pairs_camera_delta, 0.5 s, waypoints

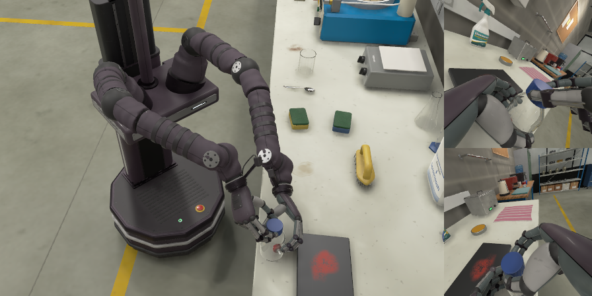R 146 226 1287, 70 59 41, -20 70 -68, 40, tips 15 13 139, 24 68 140, 7 68 140, -9 34 62, -22 34 56. L 153 277 1340, -52 83 -22, -82 -41 41, 61, tips 15 -3 140, 21 -79 141, 4 -80 141, -12 -80 136, -28 -75 121. Camera 1209, -1 -70 -71

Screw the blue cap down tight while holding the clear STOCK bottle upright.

R: position x=+0 y=-2 z=+2 rotation rx=-0.1 ry=+27.7 rz=+28.6 grip=-15 thumb thumb_x=+1 thumb_y=+18 thumb_z=-3 index index_x=-2 index_y=-10 index_z=-3 middle middle_x=-1 middle_y=-10 middle_z=-4 ring ring_x=-1 ring_y=+2 ring_z=-4 little little_x=+0 little_y=+1 little_z=-4 | L: position x=+1 y=+0 z=+0 rotation rx=+0.0 ry=-0.1 rz=+0.0 grip=-15 thumb thumb_x=-1 thumb_y=-29 thumb_z=-4 index index_x=-1 index_y=+18 index_z=-4 middle middle_x=+0 middle_y=+11 middle_z=-3 ring ring_x=+0 ring_y=+5 ring_z=-1 little little_x=+0 little_y=+0 little_z=+0
